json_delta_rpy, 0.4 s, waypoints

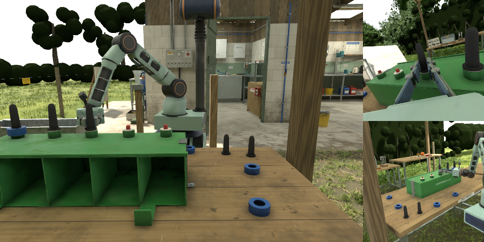R 654 -155 187, 87 49 6, 49 -87 0, 21. Base. Camera 1346 255 350, -96 -16 -21, -16 99 -1

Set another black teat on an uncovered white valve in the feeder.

{"arm": {"position": {"x": 0.0, "y": 0.9, "z": -1.0}, "rotation": {"roll": -0.1, "pitch": 0.5, "yaw": 0.0}, "grip": 0.33}}
